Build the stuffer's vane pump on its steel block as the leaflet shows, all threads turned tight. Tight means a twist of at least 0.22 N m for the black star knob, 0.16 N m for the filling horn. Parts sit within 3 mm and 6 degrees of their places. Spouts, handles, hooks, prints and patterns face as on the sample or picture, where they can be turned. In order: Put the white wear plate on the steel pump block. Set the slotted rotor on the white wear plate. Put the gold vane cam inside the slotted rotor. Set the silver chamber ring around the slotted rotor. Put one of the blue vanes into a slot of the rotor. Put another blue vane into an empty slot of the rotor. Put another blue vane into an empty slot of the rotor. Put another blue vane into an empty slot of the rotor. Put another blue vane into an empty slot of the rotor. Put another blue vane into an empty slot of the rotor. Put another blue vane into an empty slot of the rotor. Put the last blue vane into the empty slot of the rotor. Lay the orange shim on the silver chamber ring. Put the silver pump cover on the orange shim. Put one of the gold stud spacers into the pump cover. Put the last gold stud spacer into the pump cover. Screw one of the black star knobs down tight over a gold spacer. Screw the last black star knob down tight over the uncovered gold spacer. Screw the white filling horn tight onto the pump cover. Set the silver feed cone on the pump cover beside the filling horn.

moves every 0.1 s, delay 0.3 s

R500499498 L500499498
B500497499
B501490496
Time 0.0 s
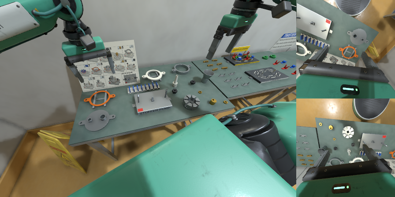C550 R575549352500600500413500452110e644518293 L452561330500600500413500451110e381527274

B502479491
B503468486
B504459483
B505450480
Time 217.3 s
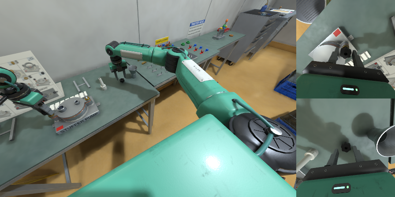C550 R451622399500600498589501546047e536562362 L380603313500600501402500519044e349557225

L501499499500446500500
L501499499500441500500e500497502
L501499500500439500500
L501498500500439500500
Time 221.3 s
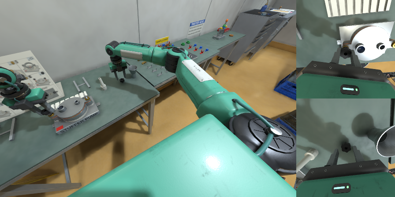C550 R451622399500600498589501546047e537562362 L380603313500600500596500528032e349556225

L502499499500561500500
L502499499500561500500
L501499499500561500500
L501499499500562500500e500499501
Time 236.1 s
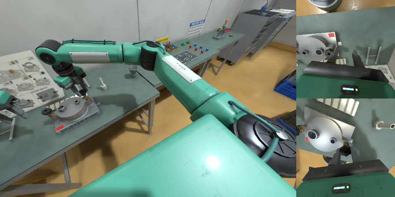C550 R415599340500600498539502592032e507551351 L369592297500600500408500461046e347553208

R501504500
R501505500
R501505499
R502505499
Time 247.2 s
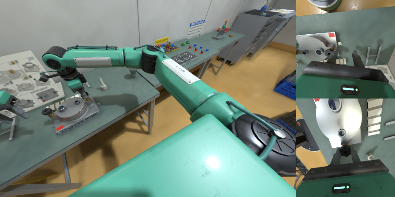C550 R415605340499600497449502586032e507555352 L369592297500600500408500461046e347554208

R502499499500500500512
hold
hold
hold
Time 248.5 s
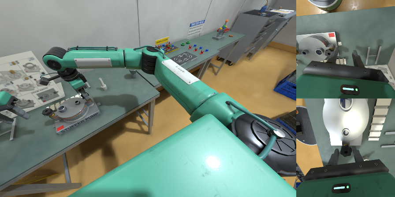C550 R415605340500600497420501560044e507556352 L369592297500600501408500461046e347554208

R502499499500439500500
R502499500500439500500
R501499500500439500500e499500499
R501499500500439500500
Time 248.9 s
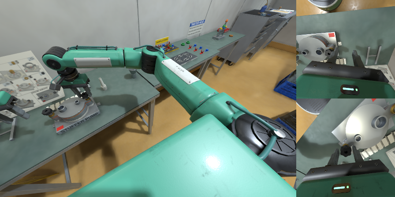C550 R415605340500600498403499477044e507555352 L369592297500600501408500461046e347554208

R501499499500439500500
R502499499500438500500e498500499
R502499500500438500500
R501499500500439500500
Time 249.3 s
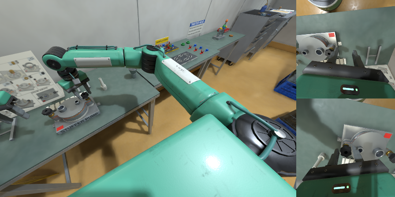C550 R415605340500600498455498411044e507555352 L369592297500600501408500461046e347554208

R501499500500439500500e498500499
R501499499501439500500
R502499499501439500500
R502499499500438500500e499500499 Le500501502
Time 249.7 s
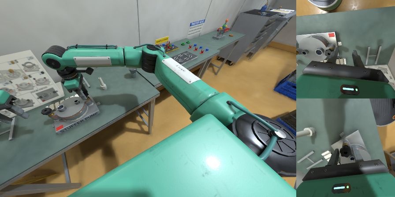C550 R415604340500600498540498408044e507555352 L369591297500600501408500461046e347553208

R501499500500439500500
R501499500500439500500
R501499499500439500500e498500499
R502499500500439500500
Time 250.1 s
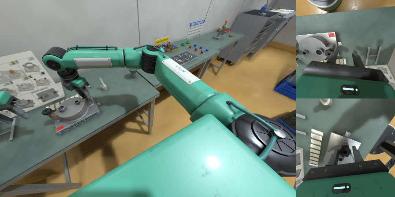C550 R415605340500600498596500473044e508555352 L369592297500600500408500461046e347553208

R502498500500450500500
R501499500500466500460
R501499499500483500460
R501500499500494500460
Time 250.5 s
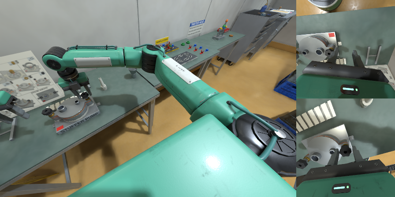C550 R415605340499600498583502555044e508555352 L369592297500600501408500461046e347553208

hold
hold
R502499500500510500500e498498499
R502499500500527500500
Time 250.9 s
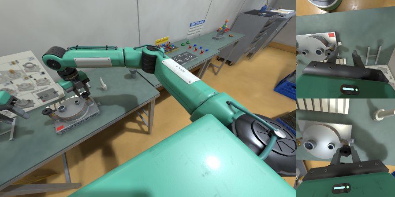C550 R415605340499600498561502579032e508555352 L369592297500600500408500461046e347553208

R502500500500543500500
R502500500500554500500e499500499
R502500500500559500500
R502500500500561500500
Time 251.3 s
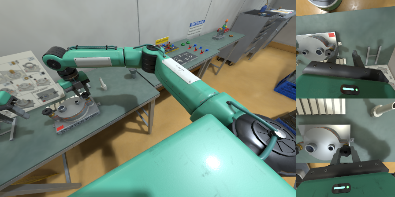C550 R415605340499600498574502568032e508555352 L369592297500600501408500461046e347553208

R502500500500562500500e498502499
R503500500500562500500
R503500500501561500500e498500499
R503500500501561500500
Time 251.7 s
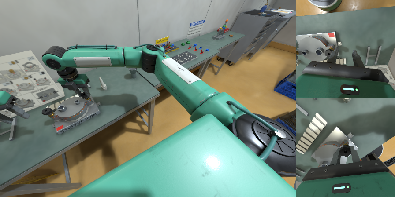C550 R415605340500600498600500494032e507555352 L369592297500600501408500461046e347553208

R503500500500561500500e498501499
R503500500501562500500
R503500500501561500500e499499499
R503499500500562500500
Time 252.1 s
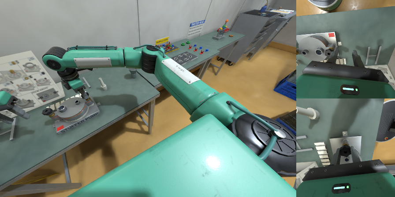C550 R415605340500600498559498419032e508555352 L370592297500600501408500461046e348553208

R503499500500561500500
R503499500501561500500e498501499
R503499499501561500500
R503499499500562500500e498500499
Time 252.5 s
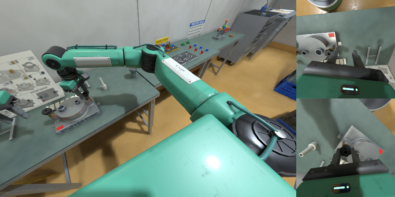C550 R415604340500600498476498403032e508554352 L370592297500600500408500461046e348553208

R503499499500561500500
R503499499500562500500
R503499499500561500500e498501499
R503499499500561500500
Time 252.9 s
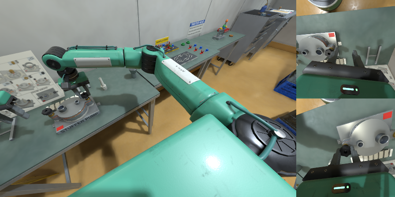C550 R415605340500600498410499456032e507555351 L370592297500600500408500461046e348553208

R503499499500561500500
R502499499500562500500e499501499
R502499499500550500500
R502499499500534500500
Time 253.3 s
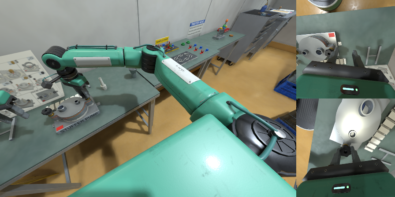C550 R415605340500600497409501541032e507555352 L370591297500600500408500461046e348553208

R502499499500517500500
hold
hold
R502499499500500500512
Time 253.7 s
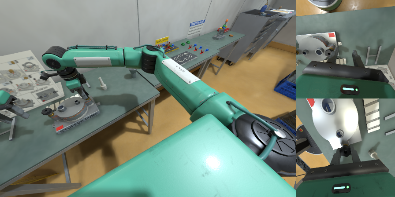C550 R415605340500600497457502590032e507555352 L369591297500600501408500461046e347553208

hold
hold
R502499500
hold
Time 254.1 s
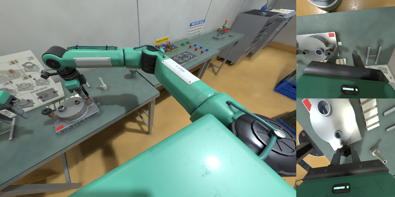C550 R415605340500600497462502593040e507555352 L369591297500600500408500461046e347553208

R502499500500489500500
R501499499500473500500
R501499499500458500500e499499499
R501499500500447500500
R502499500500441500500
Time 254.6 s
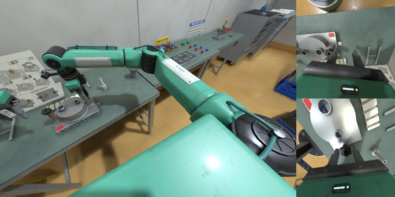C550 R415605340500600497457502590044e507556352 L369591297500600500408500461046e347553208

R502500500500439500500e499500499 Le500501501
R501499500500438500500
R501498500500439500500
R501498499500439500500e499500499
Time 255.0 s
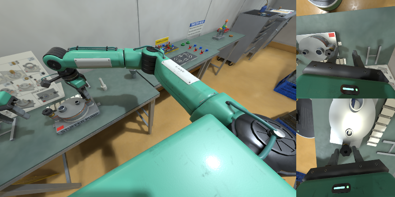C550 R415606340500600498409501542044e507556352 L369592297500600501408500461046e347553208

R502499499500438500500
R502499499500439500500e498498499
R502499500500439500500
R501499500500438500500
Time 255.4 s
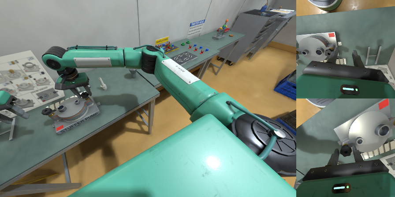C550 R415605340500600498410499457044e507555352 L369592297500600501408500461046e347553208

R501498500500439500500e497500499
R501499499500439500500 Le500502503
R502499499500439500500
R502501499500439500500e497499499
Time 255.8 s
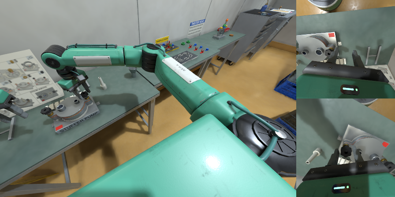C550 R415604340500600498476498403044e508554352 L369590297500600500408500461046e347552208

R501499500500438500500
R501498500500438500500
R501499500500438500500
R501499500500439500500e499500499
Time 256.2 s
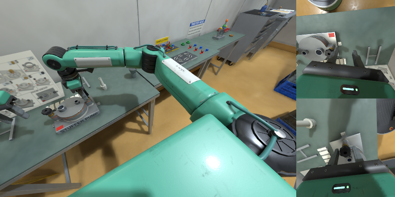C550 R415605340500600498559498419044e508555352 L369591297500600500408500461046e347554208

R502499499500439500500
R502498499500439500500
R501499499500439500500e499501499
R501499500500450501500
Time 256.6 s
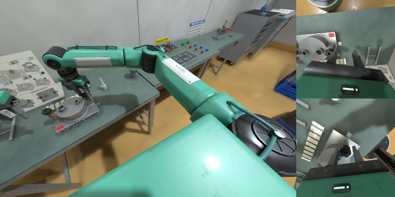C550 R415605340500600498600500494044e507555352 L369592297500600501408500461046e347554208

R501499500500467501460
R502500500500483500460
R502499500500493500465
hold
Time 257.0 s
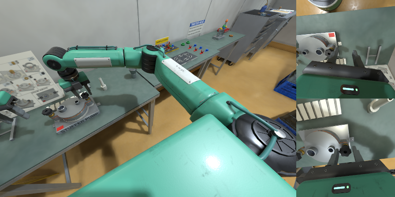C550 R415605340500600498573502569044e508555352 L369592297500600501408500461046e347554208

hold
R502499500500511500500
R502499500500527500500e498498499 Le500501501
R502499500500543500500
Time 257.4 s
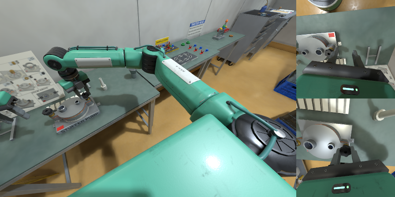C550 R415605340499600497561502579032e508556352 L369592297500600501408500461046e348554208

R502499500500554500500
R502499500500561500500e499501499
R503499500500563500500
R503499500500563500500
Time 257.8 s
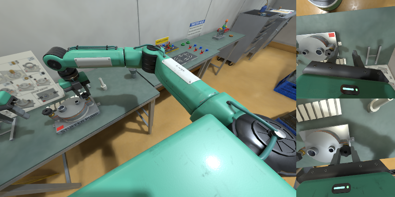C550 R415605340499600498583502555032e508555352 L369592297500600501408500461046e347554208

R503499500500562500500e498500499
R503499500500562500500
R503499500500562500500
R503499500500562500500e498501499
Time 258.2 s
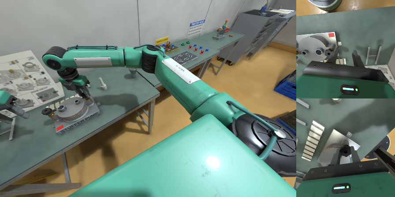C550 R415605340499600498596500472032e508555352 L370592297500600501408501461046e348554208

R503499500500562500500
R503499500500563500500e499499499
R503499500500562500500
R503499500501562500500
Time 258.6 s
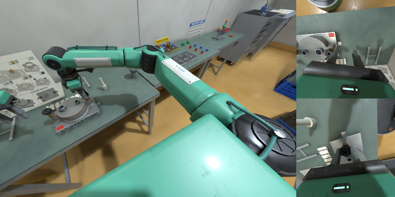C550 R415605340500600498541498409032e508555352 L370592297500600501408500461046e348554208

R503499500501563500500e499501499
R503499500501562500500
R503499500501562500500e498501499
R503499499501562500500
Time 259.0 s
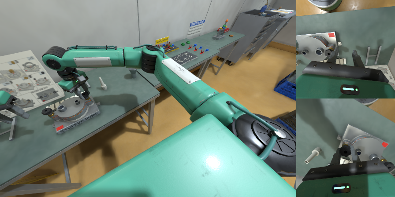C550 R415605340500600498456498410032e507555352 L370592297500600501408500461046e348554208

R503499499501562500500e499499499
R503499499500562500500
R503499499500563500500
R503499499500563500500e497500499
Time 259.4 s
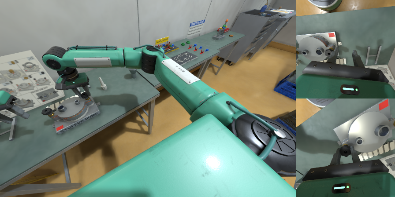C550 R415605340500600498403499476032e507556352 L370592297500600501408500461046e348554208

R503499499500562500500
R503499499500551500500
R502499499500534500500
R502499499500518500500
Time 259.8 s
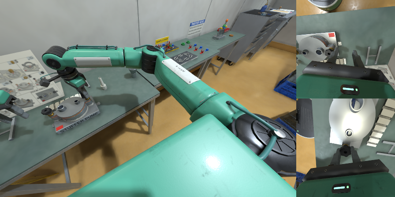C550 R415605340500600497420501560032e508555352 L370591297500600501408500461046e348553208

hold
hold
R502499500500500500512
hold
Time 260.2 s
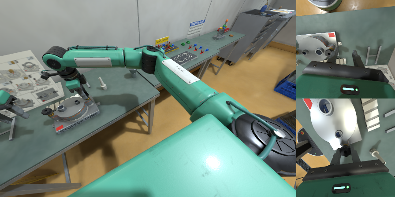C550 R415605340499600497461502592032e507556352 L370591297500600500408500461046e347554208

hold
R502499499
hold
R501499499501490500500
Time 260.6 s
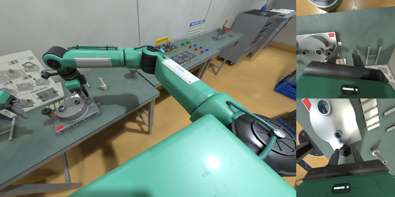C550 R415605340500600497462502592044e507556352 L369591297500600501408500461046e347554208

R501499500501474500500e499499499
R502499499500458500500
R502499500500447500500e498498499
R502499500500441500500
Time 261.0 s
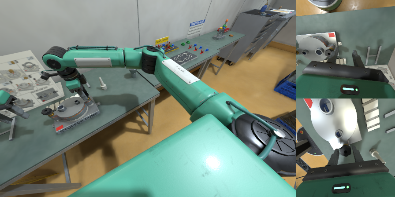C550 R415605340500600498453502588044e507556352 L369591297500600500408500461046e347554208

R501498500500439500500
R501499499500438499500e497501498
R501500499500438499500
R502499500500438500500e497498499
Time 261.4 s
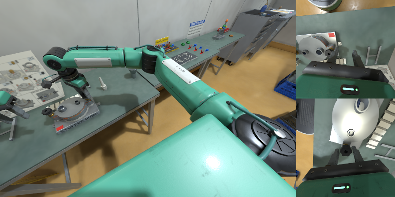C550 R415605340500600498405500532044e508555352 L369592297500600500408500461046e347554208

R502499500500439500500
R502498500500439500500
R501499499500439500500e498501499
R501499499500438500500
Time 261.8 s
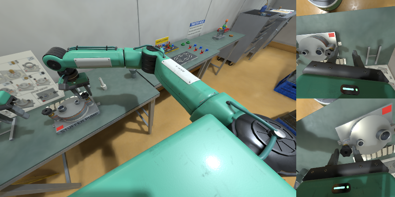C550 R415605340500600498415499447044e507555352 L369592297500600500408500461046e347554208

R501499500500439500500e498499499
R502499500500439499500
R502499500500439500500
R501499499500438500500e499500499
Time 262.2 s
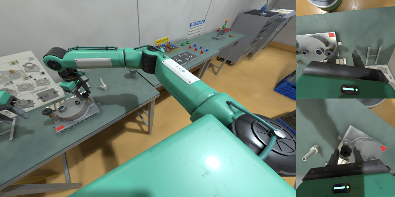C550 R415606340499600498487498401044e508556352 L369592297500600501408500461046e347554208

R501499499500439500500
R501499499500439500500
R501499500500439500500e498500499 Le500501501
R501499500500439500500
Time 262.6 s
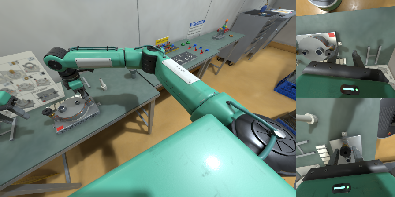C550 R415606340500600498568499426044e508556352 L369592297500600500408500461046e347554208

R502499500500439500500
R502499499500438500500e498500499
R502499499500438500500
R501498499500450500500
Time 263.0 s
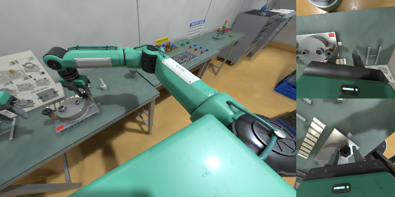C550 R415605340500600498600500504044e508555352 L369592297500600501408500461046e347554208

R501499500500467500460
R501499500500483501460
R502499500500494501460
R503499500500499500500
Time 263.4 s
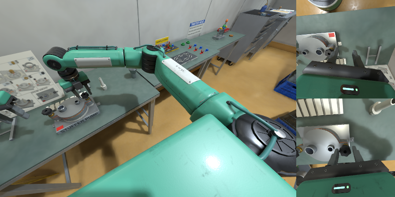C550 R415605340500600498569502573044e507555352 L369592297500600501408500461046e347553208

hold
R502499500500511500500e499498499
R502499500500527500500
R502499500500543500500
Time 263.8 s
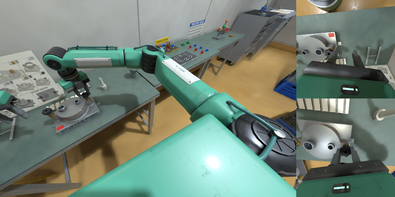C550 R415605340500600498561502579032e508555352 L369592297500600501408500461046e348553208

R503499500500554500500e499501500
R503499500500559500500
R503499500500561500500e499499499 Le500499500
R503499501501562500500
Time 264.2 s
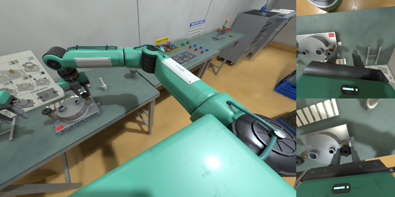C550 R415605340499600498588502547032e508555352 L369592297500600501408500461046e348554208

R503499501501562500500
R503499501501562500500e498501499
R503499500501563500500 Le500504503
R503499500501562500500
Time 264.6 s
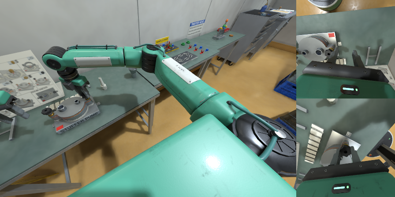C550 R415605340499600498593500464032e508554352 L370591297500600501408501461046e348552208

R503499500501562500500e499500499
R503499500501562500500
R504499500501562500500
R504499500501562500500e499501500
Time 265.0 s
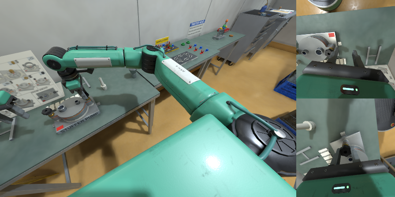C550 R415605340500600498533498406032e508555352 L370592297500600500408500461046e348553208

R504499500501562500500e499498499
R504499500501562500500e498499499
R503499500500561500500e499501499
R503499500500562500500
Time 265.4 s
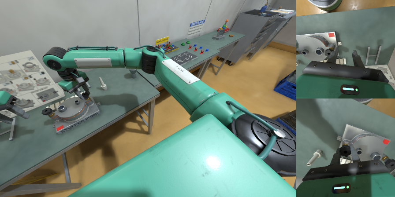C550 R415606340500600498449498414032e508556352 L370592297500600500408500461046e348554208

R503499500500562500500
R503499499500552500500e498502499
R503499499500534500500
R503499499500518500500
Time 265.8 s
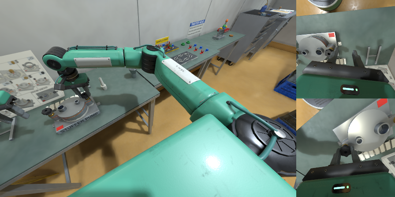C550 R415605340500600498402499482032e508555352 L370591297500600501408500461046e348553208

R503499500500509500500
hold
hold
R502499500500500500500
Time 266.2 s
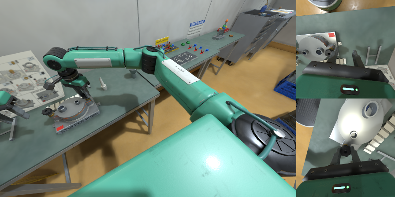C550 R415606340500600498403500523032e508556352 L370592297500600500408500461046e348554208

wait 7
R501499500500500500514
hold
hold
hold
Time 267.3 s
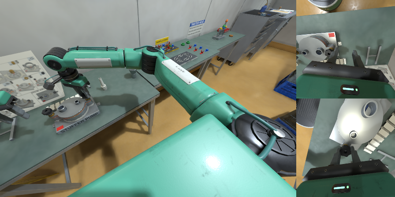C550 R415606340499600498403500524032e507556352 L369592297500600501408500461046e347554208

hold
R502499499
hold
hold
R502490499500502500500 L505499505500495500492
